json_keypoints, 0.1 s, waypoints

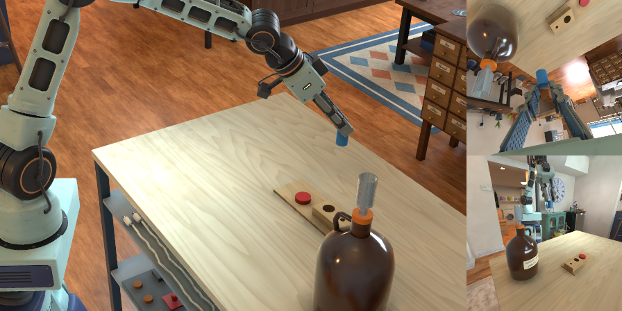R 670 150 393, 63 8 -77, -14 99 -1, 24. Camera 376 -1097 1138, 5 83 -55, 100 -4 2
{"arm": {"points": [594.1, 140.0, 485.5, 673.0, 128.2, 393.1, 666.8, 172.1, 392.8]}}

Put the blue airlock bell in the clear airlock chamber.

{"arm": {"points": [609.7, 54.6, 525.6, 686.6, 49.2, 433.0, 685.3, 69.6, 433.0]}}
